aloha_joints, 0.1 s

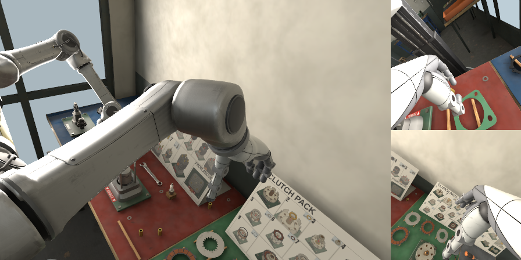R joints 47 126 -29 118 113 -60 24, 473 -512 1374, 0 0 -100, 100 0 0, 104, tips 9 -10 133, 25 112 135, 7 113 135, -11 113 131. L joints 82 56 -121 99 -53 63 44, 398 237 908, -3 0 -100, 98 18 -3, 12, tips 16 -31 122, 18 -72 123, 7 -47 80, -11 -44 71. Torso joints 823. Base. Camera 155 -748 1757, 53 62 -58, 80 -59 11
[1.423, 0.979, -2.107, 1.731, -0.929, 1.098, 0.761, 0.12, 0.016, -0.031, 0.122, 0.018, -0.072, 0.123, 0.007, -0.047, 0.080, -0.011, -0.044, 0.071, 0.824, 2.197, -0.507, 2.067, 1.970, -1.055, 0.420, 1.00, 0.009, -0.010, 0.133, 0.025, 0.112, 0.135, 0.007, 0.113, 0.135, -0.011, 0.113, 0.131, 0.823, 0.000, 0.000, 0.000]

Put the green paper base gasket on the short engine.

[1.418, 0.975, -2.108, 1.728, -0.930, 1.097, 0.760, 0.12, 0.016, -0.031, 0.122, 0.017, -0.072, 0.123, 0.007, -0.047, 0.079, -0.011, -0.043, 0.071, 0.824, 2.197, -0.507, 2.067, 1.971, -1.055, 0.420, 1.00, 0.009, -0.010, 0.133, 0.025, 0.112, 0.135, 0.007, 0.113, 0.135, -0.011, 0.113, 0.131, 0.823, 0.000, 0.000, 0.000]
